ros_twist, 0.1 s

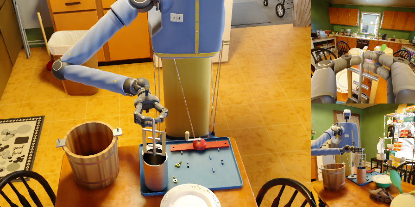R 795 -148 394, 96 27 -2, 27 -96 3, 4, tips 0 -15 159, 15 11 160, -15 11 160. Base. Camera 1951 -16 1436, -77 -8 -63, -6 100 -5

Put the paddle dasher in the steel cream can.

twist: {linear: {x: 0.002, y: 0.044, z: -0.055}, angular: {x: -0.33, y: -0.01, z: 0.00}}
gripper: {position: 0.000}
thumb: {thumb_x: 0.000, thumb_y: 0.000, thumb_z: 0.000}
index: {index_x: 0.000, index_y: 0.000, index_z: 0.000}
middle: {middle_x: 0.000, middle_y: 0.000, middle_z: 0.000}
cmd_vel: {linear: {x: 0.000, y: 0.000}, angular: {z: 0.00}}
